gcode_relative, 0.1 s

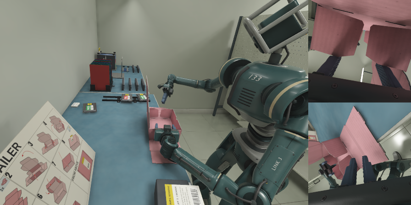R 410 -422 64, 27 71 -65, -30 -58 -75, 14. L 423 -51 83, 1 -99 -14, 100 1 0, 76. Base. Camera 520 658 532, -4 -91 -41, -100 0 9

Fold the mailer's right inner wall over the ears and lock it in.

T1 G91 G1 X-4.6 Y-17.5 Z-9.7 A-0.8 B1.9 C-1.3 S13.7
T2 G91 G1 X0.0 Y0.0 Z0.0 A0.0 B0.0 C0.0 S76.1
